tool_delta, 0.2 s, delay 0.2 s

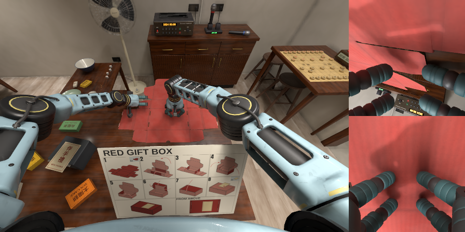R 3 587 472, 0 99 13, -100 1 -4, 22, tips 19 -20 131, 19 18 130, -19 19 131, -19 -19 131. L -191 591 560, 39 70 60, -92 30 24, 26, tips 18 21 109, 19 -21 109, -19 -21 109, -19 21 109. Base. Head 0 53. Camera 607, 0 80 61, 100 0 0

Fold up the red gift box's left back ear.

R502500517500499501535t502489503i500524504m500500500r500500500 L496490501501500499486t500494498i500500500m500500500r500500500 B500500500 E500500
